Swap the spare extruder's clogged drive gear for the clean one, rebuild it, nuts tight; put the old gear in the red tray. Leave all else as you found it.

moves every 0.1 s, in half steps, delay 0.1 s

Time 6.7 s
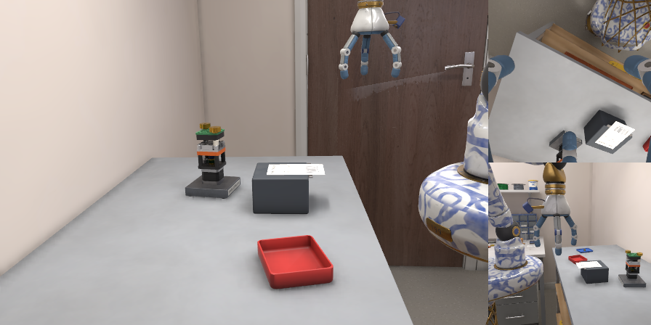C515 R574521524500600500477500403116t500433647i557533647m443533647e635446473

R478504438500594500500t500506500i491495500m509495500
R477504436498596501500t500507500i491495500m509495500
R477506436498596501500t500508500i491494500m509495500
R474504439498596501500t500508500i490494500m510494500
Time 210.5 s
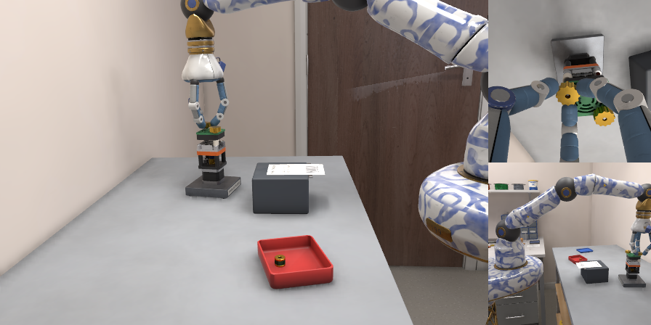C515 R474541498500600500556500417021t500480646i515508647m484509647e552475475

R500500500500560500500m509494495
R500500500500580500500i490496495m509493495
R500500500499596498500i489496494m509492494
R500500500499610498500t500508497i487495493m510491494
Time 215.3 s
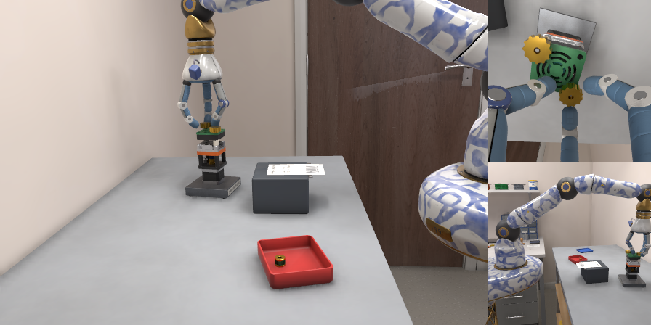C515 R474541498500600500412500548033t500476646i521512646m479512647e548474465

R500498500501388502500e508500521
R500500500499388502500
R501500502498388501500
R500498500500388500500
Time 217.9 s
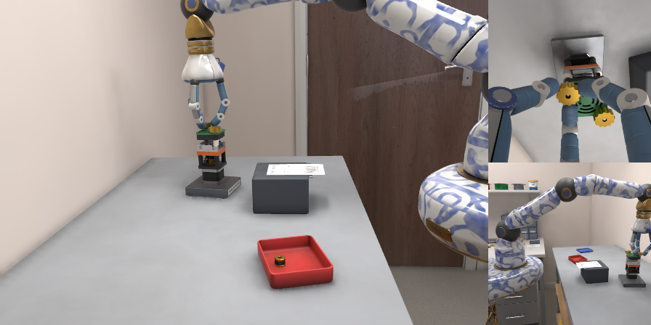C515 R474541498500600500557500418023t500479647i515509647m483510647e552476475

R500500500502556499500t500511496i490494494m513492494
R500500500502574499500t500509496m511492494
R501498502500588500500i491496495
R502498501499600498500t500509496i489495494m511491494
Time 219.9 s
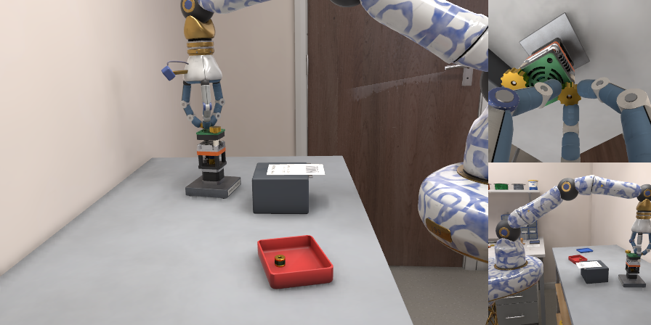C515 R474541498500600500499500600019t500482646i515509646m486510647e546475461

R501498498499612498500
R501498498499612498500
R501498498502610499500
R501498498502602499500
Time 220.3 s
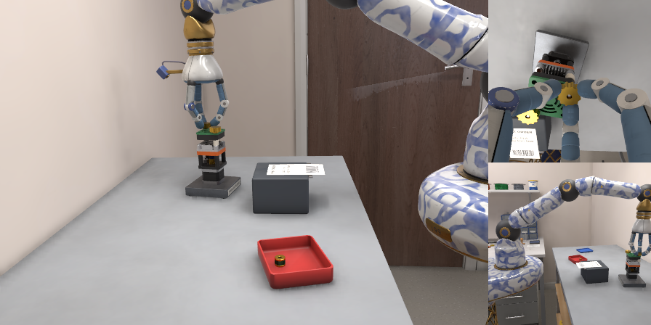C515 R474541498500600500573500568019t500482646i515509646m486509647e545476458

R501498498500588500500
R499498498500568500500
R499498498500548500500
R499498498500524500500t501509496i488496494m511490493
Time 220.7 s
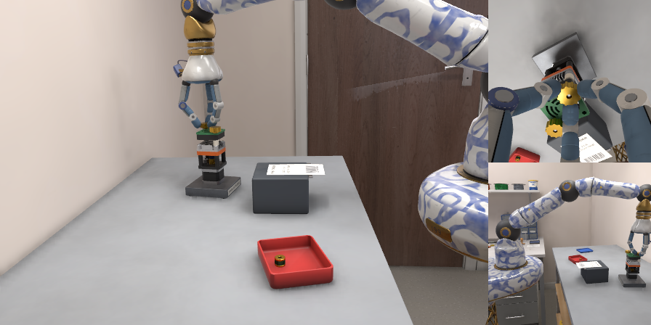C515 R474541498500600500599500516019t500482646i515509646m486509647e544476457

Rt501510496i486495494m513489492
Rt501510495i486494493
R499498498500500500500t501510495
hold
Rt501508497i489495495m510492494
Rt500503499i496498498m504497498
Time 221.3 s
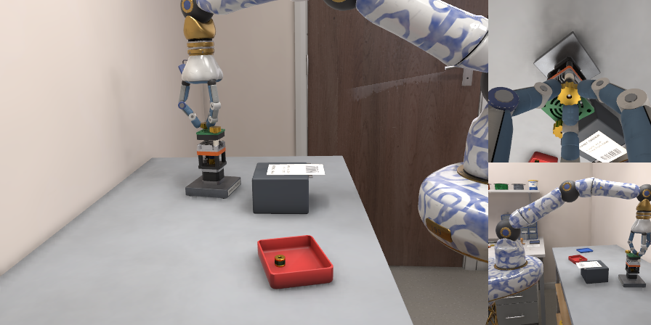C515 R474541498500600500600500509020t500481647i515509646m486510647e544476457

R499498498500498500500t500499500i501500500m499500500
R499500498500492500500t500499500i501501500m499500500
R500500500500486500500t500498500i501501500m498500500
R502500499500468500500t500497500i501501500m498501500
R500500500500446500500t500496500i504502500m495503500
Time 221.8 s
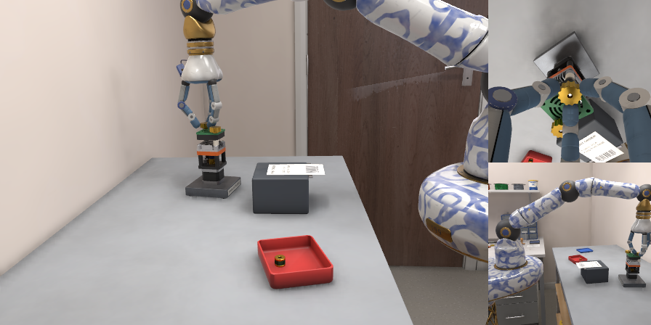C515 R474541498500600500598500522025t500479647i517511647m484510647e544476457

R500500500500426500500i504502500m495502500
R501500502500410500500
R501498502498398501500t500499500
R500498500499390502500i501500500
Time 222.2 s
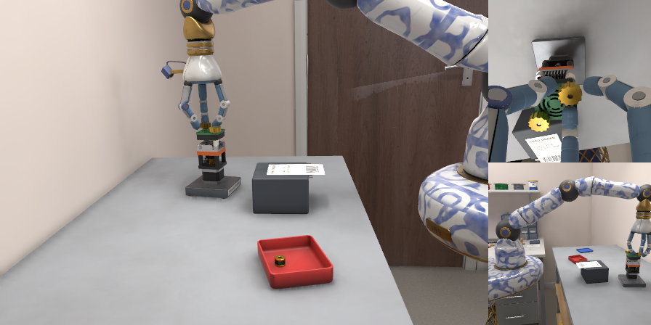C515 R474541498500600500565500576033t500476647i521513647m479512647e545476459

R500498500499386502500
R502498499500386500500
R502500501500388500500
R500500500498386501500
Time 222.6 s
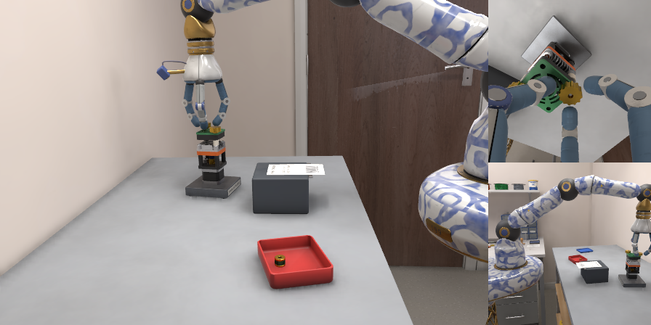C515 R474541498500600500488500599033t500476647i522513647m479512647e547474462

R500500500498386501500
R500500500499386502500
R500500500501388502500
R500498500501388502500
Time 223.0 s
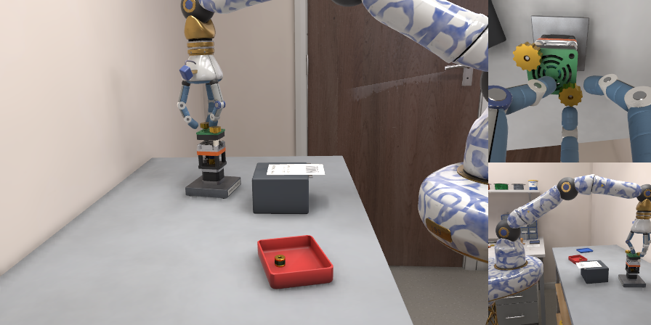C515 R474541498500600500418500557033t500476647i522513647m479512647e548474465

R500500500500388500500
R502500499500386500500
R500500500498386501500
R500498500498386501500
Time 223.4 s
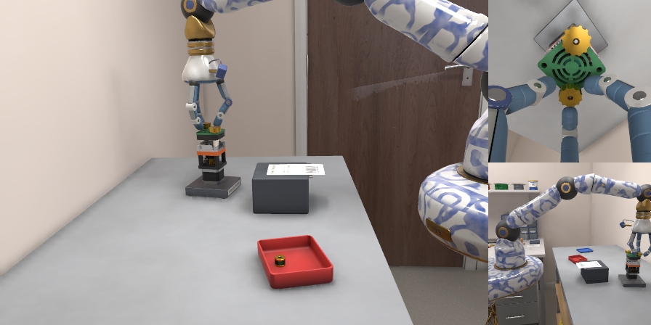C515 R474541498500600500403500476033t500476647i522513647m479512647e549474468

R501500502501388502500
R500500500501386502500
R500498500498386501500
R500500500498386501500
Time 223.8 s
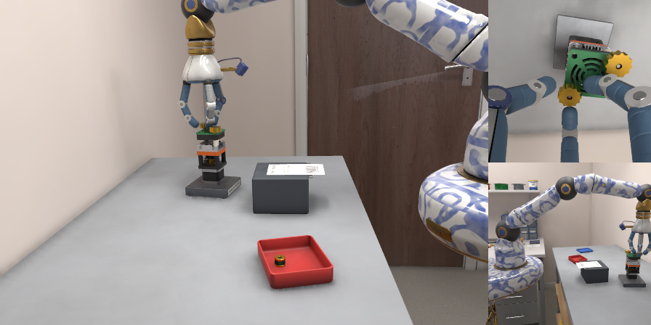C515 R474541498500600500453500412033t500476647i522513647m479512647e550475471

R502500499501388502500e508500521
R502500499501388502500
R500500500499396502500
R500500500498410501500
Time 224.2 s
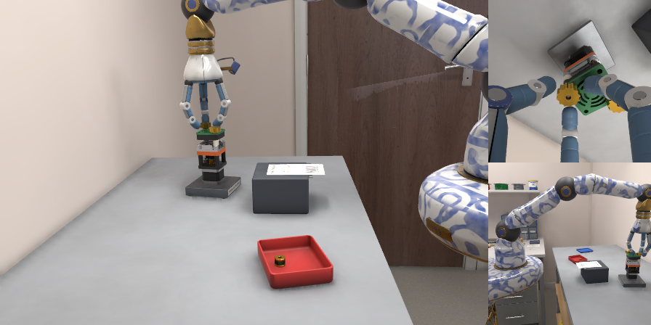C515 R474541498500600500532500405033t500476647i522513647m479512647e552475475

R500498500500432500500
R500498500501452502500
R500500500501474502500
hold
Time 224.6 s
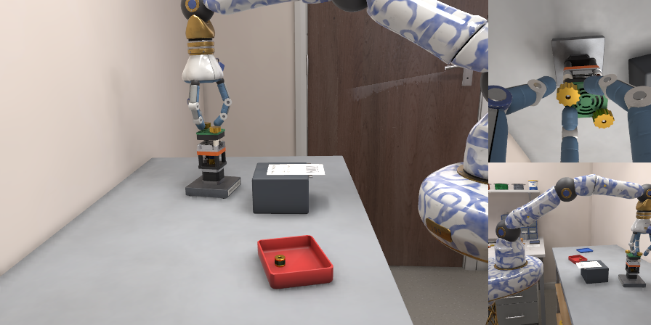C515 R474541498500600500564500423033t500476647i522513647m479512647e552476476

hold
Rt500503500i497498500m503498500
R500500500500502500500t500505500i495497500m505497500
Rt500505500m505497500
R500500500500502500500t500505500i495497500m505497500
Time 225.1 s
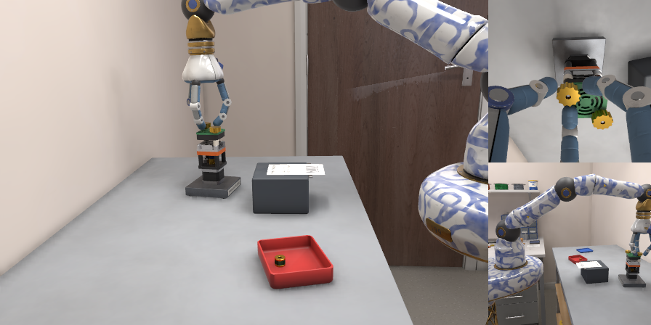C515 R474541498500600500564500424026t500479647i518511647m482511647e552476476

Rt500505500i495497500m505497500
R502500499500504500500t500500499i495497500m501499499
R502500499499512498500t500503499i497498499m504497498
R500500500499524498500t500508497i492496496m510494495
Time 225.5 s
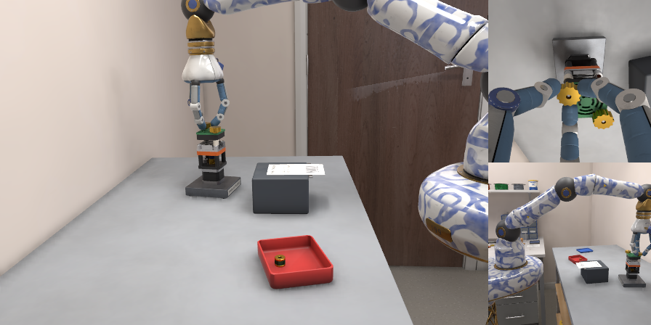C515 R474541498500600500562500422021t500480647i515508648m483510648e552476476

R500500500500540500500t500511496i490495494m513493494
R500500500500556500500
R500500500502574499500t500509496m511492494
R500500500501590498500
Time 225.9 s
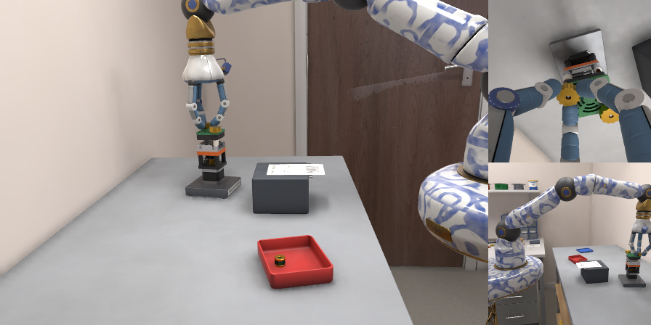C515 R474542498500600500533500405019t500482647i515508647m485510647e552475474

R502498499499602498500t500509496i489494494m512490493
R500500500499610498500t500511495i487494493m514490492
R500500500501612498500i486493492m515489491
R500498500501612498500
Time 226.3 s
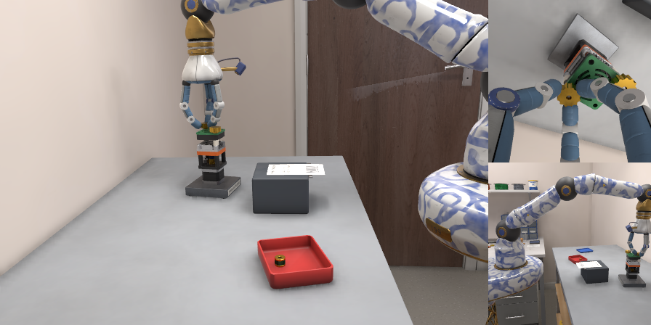C515 R474542498500600500458500409019t500482647i514508647m485510647e550475471

R502498499502612499500t500511495
R502498501500614500500
R502498501499614498500
R502498501499614498500
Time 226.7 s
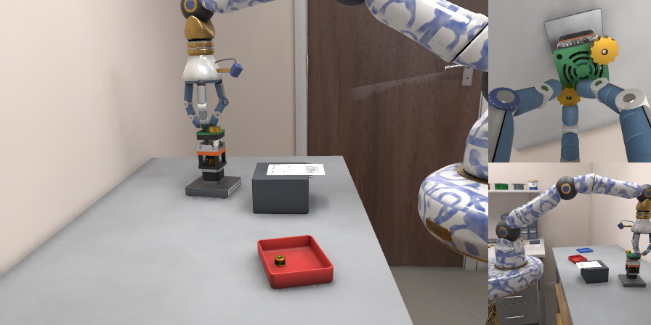C515 R474542498500600500405500470019t500483646i514508647m485510647e549474468

R502498499501612498500
R502498499501612498500
R502498499502612499500
R502498499500614500500
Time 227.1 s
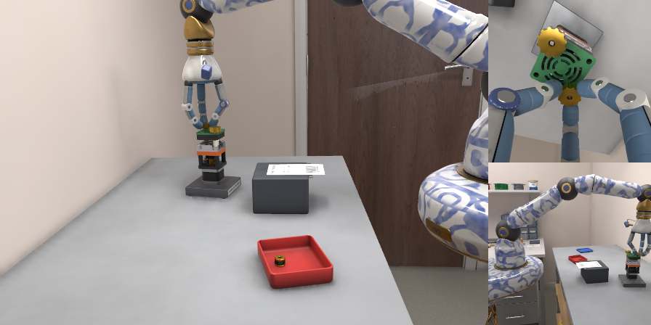C515 R474542498500600500414500551019t500483646i515508647m485510647e548474465

R502498499500614500500
R502498499499612498500i485493492m514488492
R502498499499612498500
R502498499502612499500
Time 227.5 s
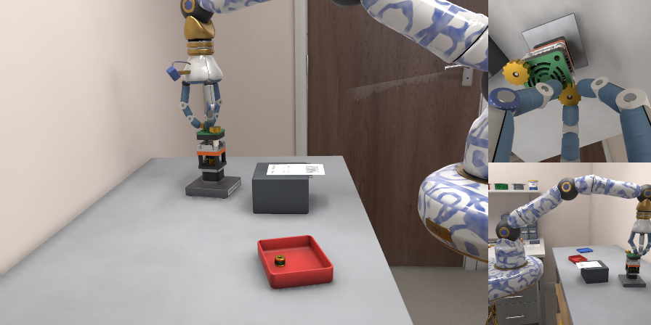C515 R474542498500600500480500598019t500483646i515508647m485510647e546475462

R502498499502612499500
R502498499499614498500
R501500498499614498500
R501498498502610499500
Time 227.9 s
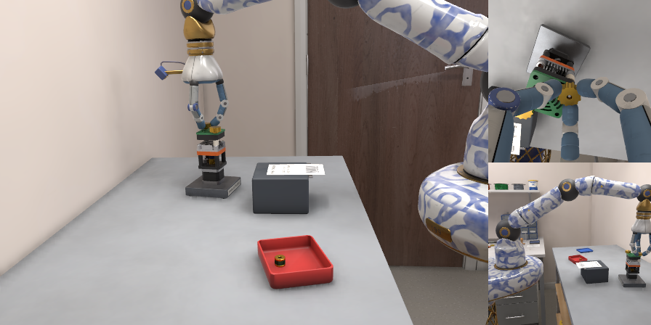C515 R474542498500600500559500581019t500482647i515508647m485509647e545476459

R501498498502602499500
R501498498500590500500i484494492m513488492
R501498498500570500500
R501498498500548500500
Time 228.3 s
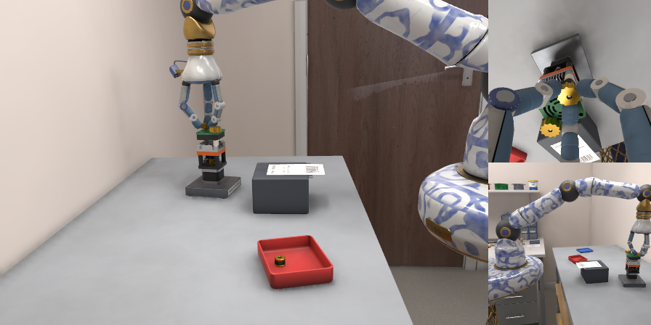C515 R474542498500600500598500522019t500482647i515508647m485509647e544476457

R501498498500524500500
hold
hold
Rt500509496i488496494m511492494
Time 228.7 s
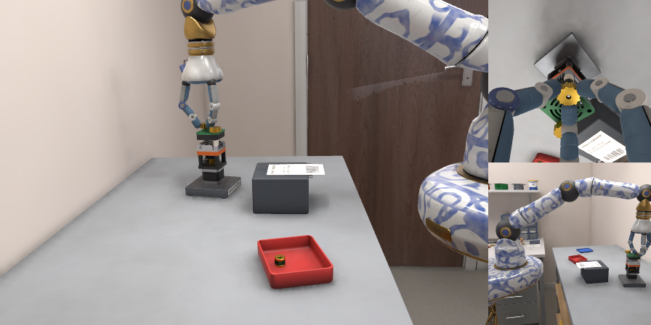C515 R474542498500600500600500506019t500482647i515508646m485508647e544476456

Rt500503499i496498498m504497498
R499498498499492498500t500499500i501500500m499500500
R499500498500484500500t500499500i501501500m499500500
R499500498500466500500t500498500i501501500m498501500
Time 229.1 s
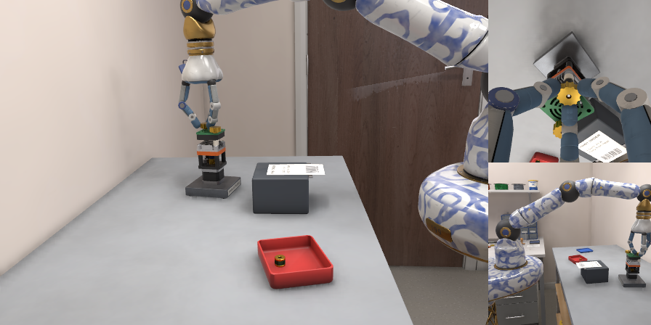C515 R474542498500600500599500511022t500480647i516509647m483510647e544476457

R501500498500444500500t500498500i502501500m498501500
R500500500498422501500t500495499i505502499m495503499
R500500500498406501500i505502499
R500498500501394502500t500498500
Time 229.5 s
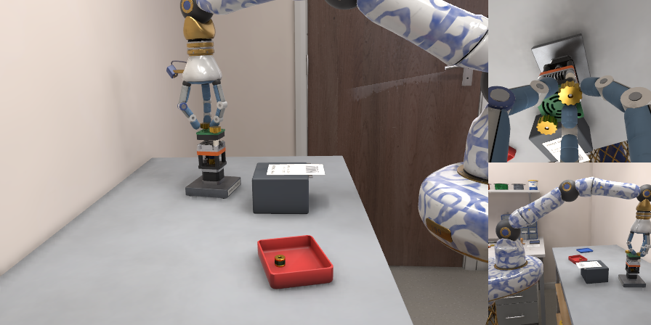C515 R474542498500600500580500561031t500476646i520511646m480511647e545476459

R500498500501386502500i501501500m499501500
R502498499498382501500
R500500500498382501500
R501500502498382501500
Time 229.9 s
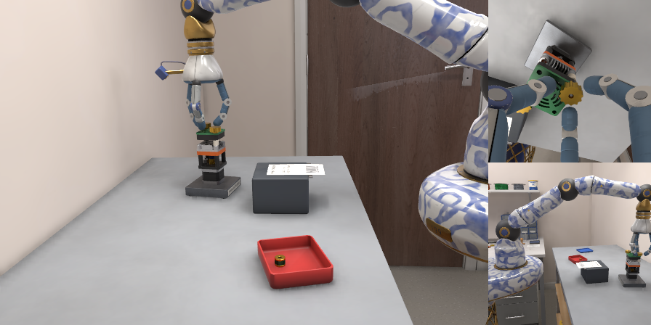C515 R474541498500600500506500600033t500476647i522512646m479512646e546475461

R500500500500384500500
R500500500501384502500
R500500500499382502500
R502500501498382501500
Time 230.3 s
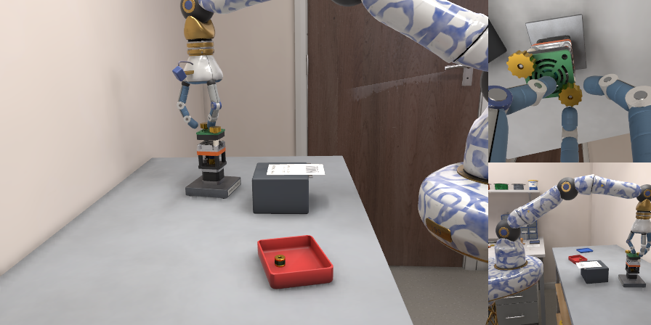C515 R474542498500600500428500569033t500476647i522512646m479512646e548474464

R500500500500384500500
R499498498500382500500
R500498500498382501500
R501500502498382501500
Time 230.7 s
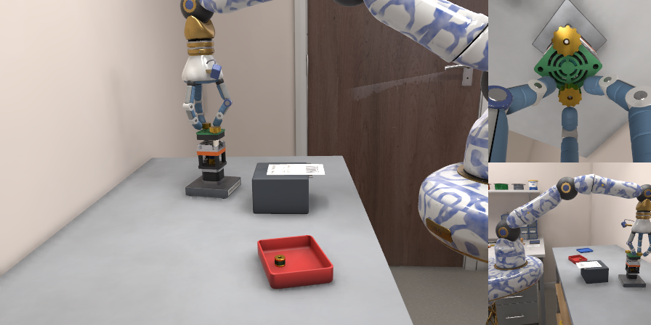C515 R474541498500600500401500489033t500476647i521512646m479512647e549474468

R500500500499384502500
R501500498499384502500
R502500501501382502500
R501500502501382502500
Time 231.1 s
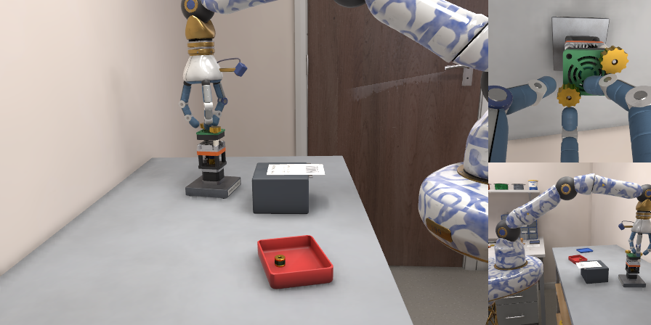C515 R474542498500600500444500417033t500476647i521512646m479512647e550474471

R500498500500382500500
R500500500500384500500
R500500500499386502500
R500500500499392502500
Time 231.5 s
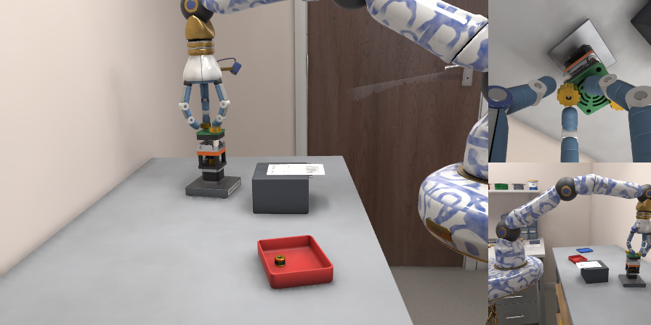C515 R474542498500600500527500404033t500476647i521512646m479512647e551475474

R502500499501406502500e508504521
R500500500500428500500
R501498502500450500500
R500500500500474500500
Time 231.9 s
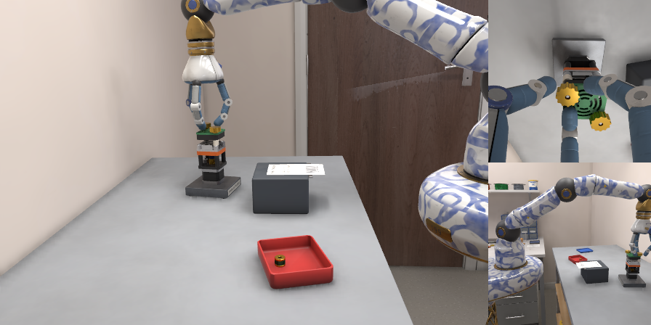C515 R474542498500600500574500432033t500476647i521512646m479512647e552476477

hold
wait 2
Rt500506500i496498500m504498500
hold
Rt500506500i496498500m504497500
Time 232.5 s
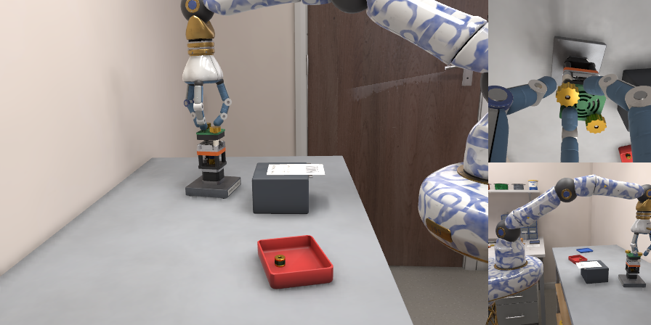C515 R474542498500600500576500435031t500477647i521512646m479512647e552476477

Rt500500499i496498500m504497500
Rt500500499i496498500m504497500
Ri496498500m500500499
Ri496498500
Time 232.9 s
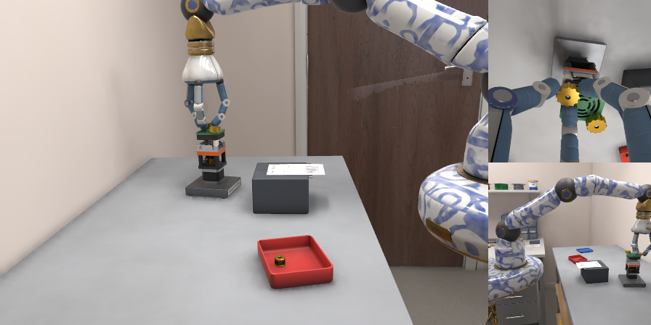C515 R474542498500600500576500435022t500479647i515509647m483509647e552476477

Rt500502499i498499499m503498499
Rt500505498i495497497m509495497
hold
R500498500500510500500t500506498i494496497m509495497
R500498500500526500500t500507497i492495496m509494496
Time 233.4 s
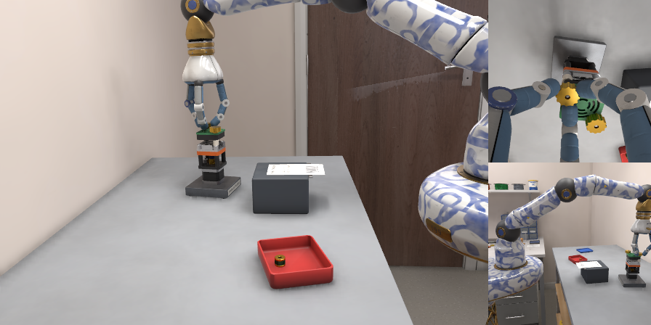C515 R474542498500600500574500433020t500480646i514508646m485509647e552476477

R500498500500548500500t500508497m510493495
R500498500500568500500i491496495m509493495
R500500500500586500500
R500498500501600498500i490495495m510492494
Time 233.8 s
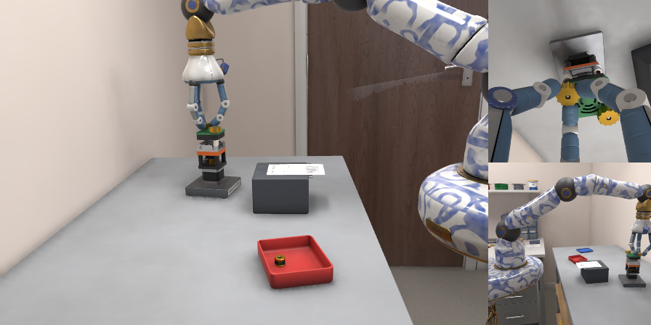C515 R474542498500600500535500406019t500481646i514508646m485509647e552475475

R500498500501610498500t500509496i488494494m512491493
R500500500501612498500t500510495i487493493m513490492
R502498501500612500500
R501498502500612500500
